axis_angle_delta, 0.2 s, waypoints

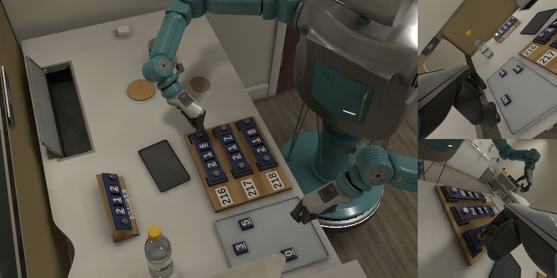R 522 -266 63, 0 17 -99, 0 99 17, 0, tips 21 44 80, 17 48 125, 7 44 75. L 600 188 158, 0 0 -100, -87 50 0, 22, tips 16 -21 107, 16 -73 108, 7 -44 74. Base. Camera 1214 386 1228, -46 -40 -79, -66 75 0

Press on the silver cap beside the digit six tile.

right position: 0.0 0.0 0.0; rotation: -0.94 0.16 -0.31 0.1; thumb: 0.0 0.0 0.0; index: 0.0 0.0 0.0; middle: 0.0 0.0 0.0
left position: 0.0 0.0 0.0; rotation: 0.31 0.50 0.81 0.3; thumb: 0.0 0.0 0.0; index: 0.0 0.1 0.0; middle: 0.0 0.0 -0.1
base: 0.0 0.0 0.0
